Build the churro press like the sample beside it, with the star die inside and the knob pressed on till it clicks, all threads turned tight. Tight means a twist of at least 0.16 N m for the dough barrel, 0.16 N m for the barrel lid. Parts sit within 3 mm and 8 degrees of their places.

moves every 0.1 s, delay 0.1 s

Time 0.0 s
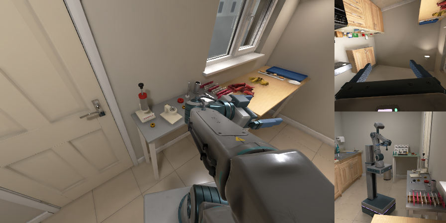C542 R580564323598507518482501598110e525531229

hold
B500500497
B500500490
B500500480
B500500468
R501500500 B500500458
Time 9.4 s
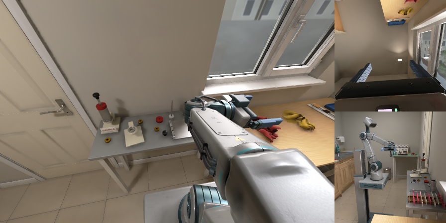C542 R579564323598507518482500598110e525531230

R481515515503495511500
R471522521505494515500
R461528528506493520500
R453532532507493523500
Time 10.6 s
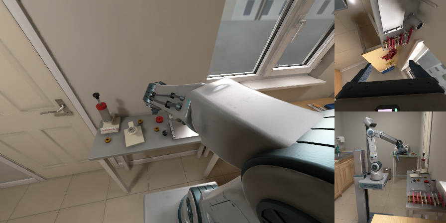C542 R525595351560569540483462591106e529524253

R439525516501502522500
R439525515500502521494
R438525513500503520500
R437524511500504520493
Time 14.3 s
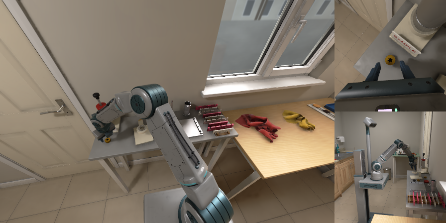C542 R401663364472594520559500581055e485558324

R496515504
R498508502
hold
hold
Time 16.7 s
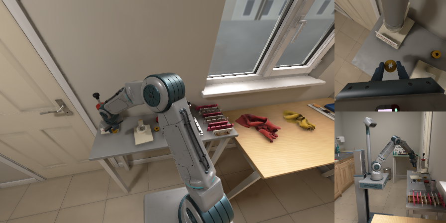C542 R419645369474593524569501573035e500544317

R546482506499506500500
R538490505499505499500
R528498504500503499500
R518503503500502500500
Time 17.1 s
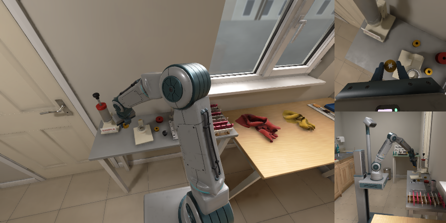C542 R437638371476594526575501567035e511536311

R510505501500501500500
R504506501500501500500
hold
hold
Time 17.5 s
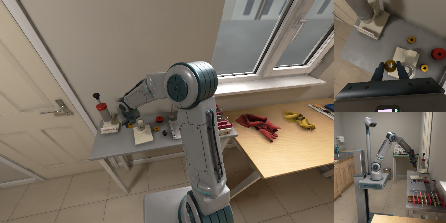C542 R442639372477594526576501565035e513535310

hold
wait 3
R507500501
R515500503
R525499505e516497499
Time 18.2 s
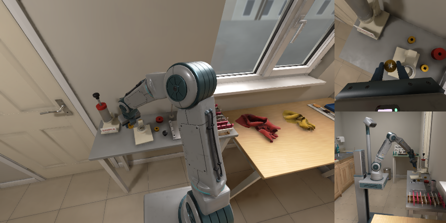C542 R443640372477594526576501565035e514535310

R530499507
R528499506
R521500504
R513500503
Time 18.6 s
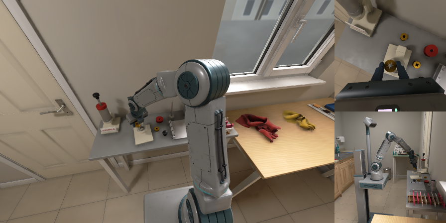C542 R454639374476593527576501565035e521533309

R509500502
R505499501
hold
hold
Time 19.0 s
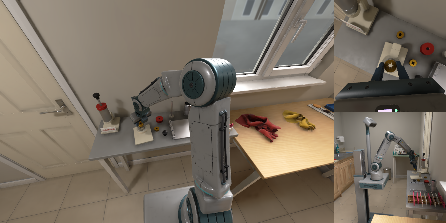C542 R458640375477594527576501565035e522533309

hold
hold
hold
R500500500
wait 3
R500507500
R500514500
R500516500
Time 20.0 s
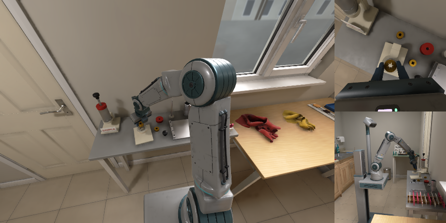C542 R458641375477594526576501565035e521534310

R500511500
R501508499
R501507499500500499500
R500506500
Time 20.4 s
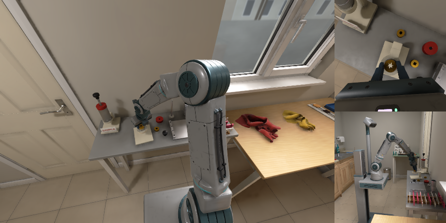C542 R458646375477594527576501565035e521535312

R499505500
hold
hold
R501502500500500500520
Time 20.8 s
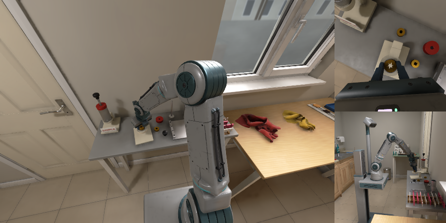C542 R457648375477594527576500565035e519536313

hold
hold
hold
R500498499
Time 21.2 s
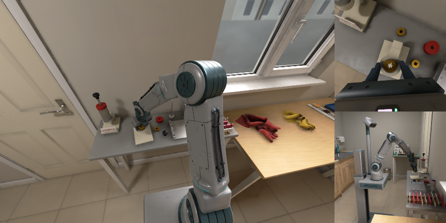C542 R458648375477594527576500565055e519536313

R501493498
R504487497500500500503
R512478499500503500500
R520473503500505500505
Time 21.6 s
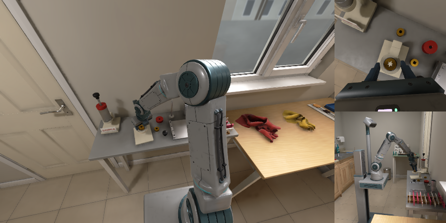C542 R459645374477594527576500565058e521535311

R532473513500509500500
R542476523500511500506
R548481530499512500500
R549485532499513500506
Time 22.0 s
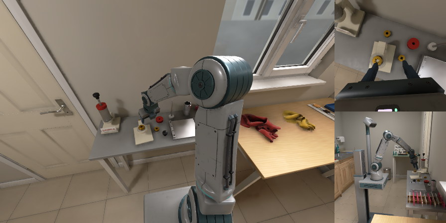C542 R473634381481594530584500554069e526531304

R549488534500513500500
R549490534500513500505
R550493535500512500500
R550494536500512500500
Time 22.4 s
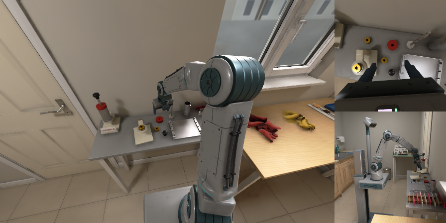C542 R493629394486594532592501538080e532531305

R550496536500513499500e515509516
R549498536500513499500e515510518
R549501536500513500500
R549503536501513500500
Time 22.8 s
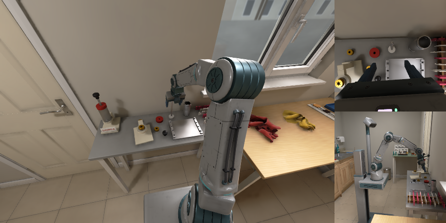C542 R513628409492594533598500521080e538534311

R548507535500512500500
R546511534500512500500
R539515529500511500500
R529518522501509499500
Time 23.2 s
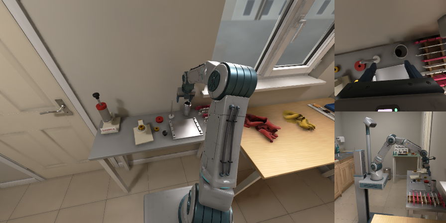C542 R532632423498594534600501504080e543541321

R517516513501506499500
R509514507500504500500
R504510503500502500500
R501507501
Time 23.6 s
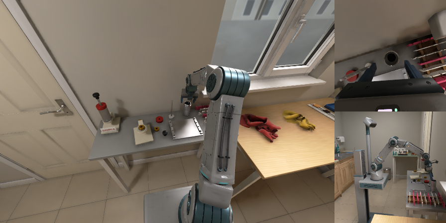C542 R539638428501594534600501496080e544546328

R499503500500501500500
R500501500
hold
hold
hold
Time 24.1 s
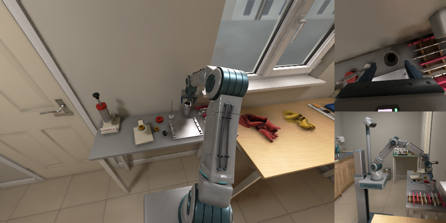C542 R539639428501594534600501495080e544547329

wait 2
R500507502
R501515505501500500500
R502526510
R503532512
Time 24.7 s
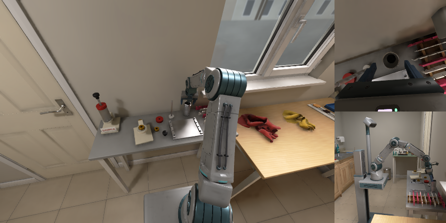C542 R540643430501594534600501495080e544548330

R502529510
R501520507
R500509503
hold
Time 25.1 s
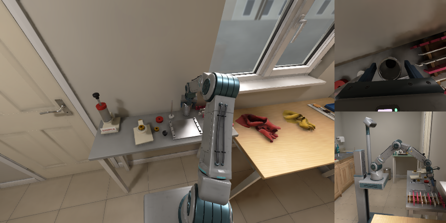C542 R540654433501594535600501495080e545554337

hold
R500500500500500500460
R500500500500500500460
R500500500500500500460
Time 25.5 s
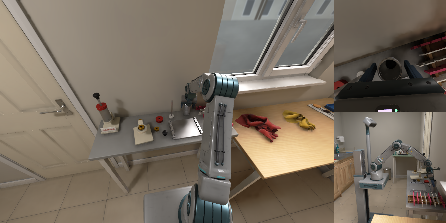C542 R540654433501594535600501495062e545554337

R500500500500500500460
R500500500500500500490
R500500500500500500490
R500500500500500500490
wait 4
R500493500
R500485499
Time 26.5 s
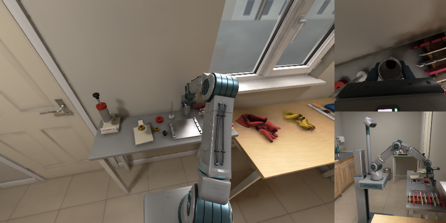C542 R540654433501594535600500495055e545554337

R497471497500497500500
R491460492500494500500
R481455484500492500500
R473458475500491500500
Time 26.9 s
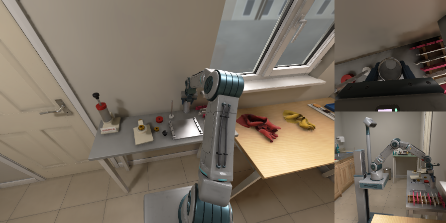C542 R537640430499594534600500501055e544548330

R466465469500490500500
R463472466500490500500
R460479465500491500500
R458483464500491500500
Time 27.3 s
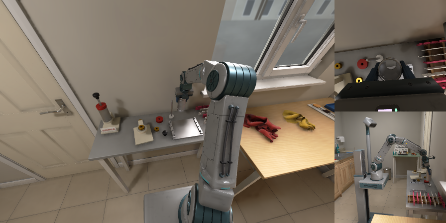C542 R524629419495594534599500514055e541540320

R456486463500490500500e491484473
R455488463500490500500
R455491464500491500500
R454493464499491500500
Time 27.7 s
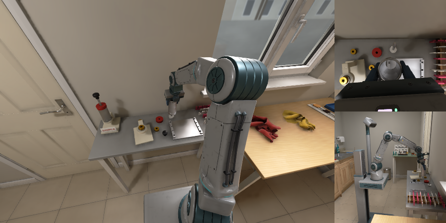C542 R506623404491594534596500527055e537533309

R454495465499490500500
R454496466500490500500
R452497468500490500500
R450498470500491500500
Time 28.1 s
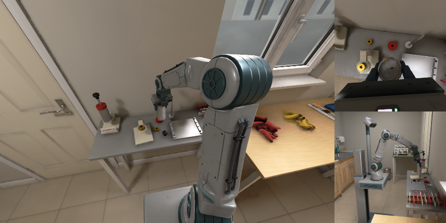C542 R487622390487594532592500539055e532529301

R449500474500491500500
R450501480500491501500
R457501491500492501500
R466501502500494500500
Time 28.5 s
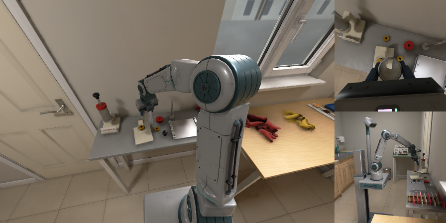C542 R467622381482594530586500551055e527529299

R479501509500496500500
R488500510500497500500
R496499509
R498499506500499500500
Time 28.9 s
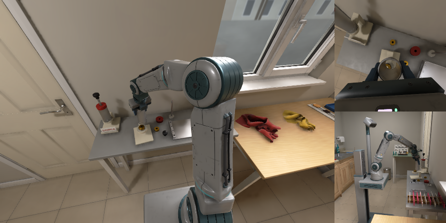C542 R459622384481594529583500556055e523532305

hold
hold
hold
hold
hold
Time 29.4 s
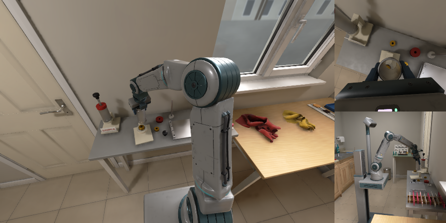C542 R458622385481594529583500556055e523532307

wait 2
R500500495
R500501489
R499503485
R498503484
R499504486
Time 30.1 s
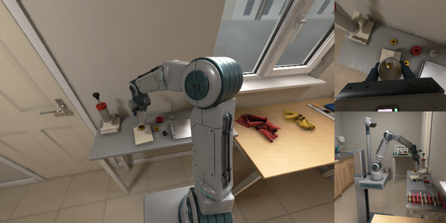C542 R458623381481594529583500556055e523531305

R500504489
R500505492
R500506495
R500506497
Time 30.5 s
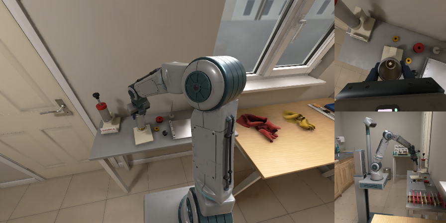C542 R457626376481594529583500556055e523530302

R500506499
R500506500
R500506500
R500505500
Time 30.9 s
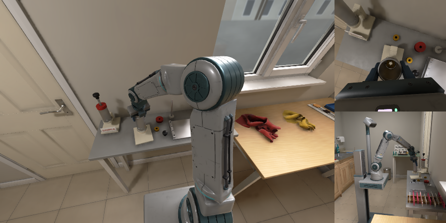C542 R457629376481594529583500556055e522531303

R501505500
R501504500
R501503500
hold
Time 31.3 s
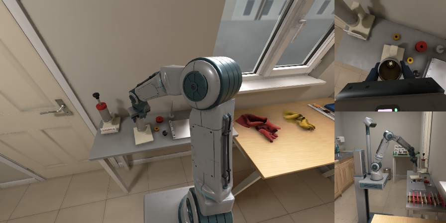C542 R457630376480594528583500556055e522531304

hold
R500503500500500500518
hold
hold
hold
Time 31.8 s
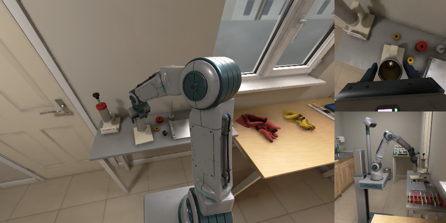C542 R457631376480594528583500556073e522531304

R500500499498491498500
R500500498495477495500e513507519
R501501498493461492500
R502500498493449490500
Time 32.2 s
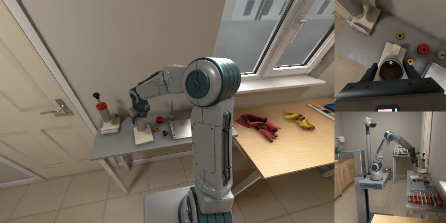C542 R458631375480596517563499577073e526534311

R501500497494442489500
R501499497496440488500
R502500498500439488500
R502500499503439488500
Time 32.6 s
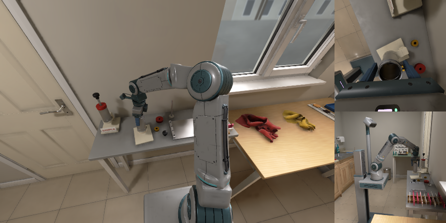C542 R458631374489599500497500600073e529540321

R501500500504439491500
R500499500502440495500e507513516
R501499500501440499500
R501499501500440500500
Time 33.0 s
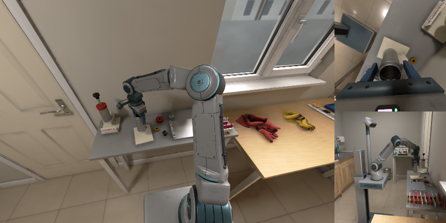C542 R458631374500600500422500563073e529546329

R500500500500439500500
R499500500500439500500
R500500500500440500500e514518517
R501499500500440500500
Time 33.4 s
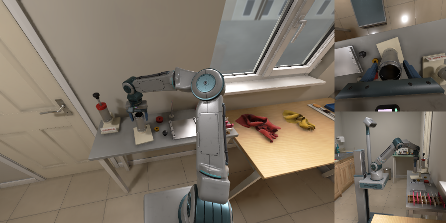C542 R458631374500600500404500473073e536553337

R500500500500444500500
R500500500500452500500
R500500499500466500460
R500500500499483500460
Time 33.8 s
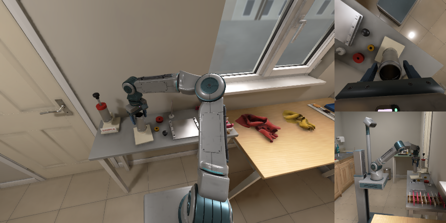C542 R459631374500600501442500419073e539559341

R500500500499496500460
R499500500500500500490
R499500500500501501490
R499500500500500501490
hold
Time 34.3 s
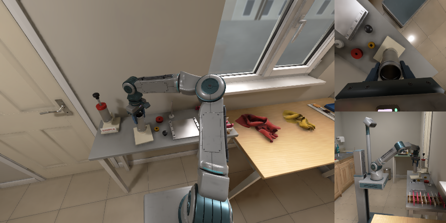C542 R459631374500600500445500417055e539559342

R499500500500500500500
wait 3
R499500500500516500500
R499500500500532500500
R499500500500547500500e493487489
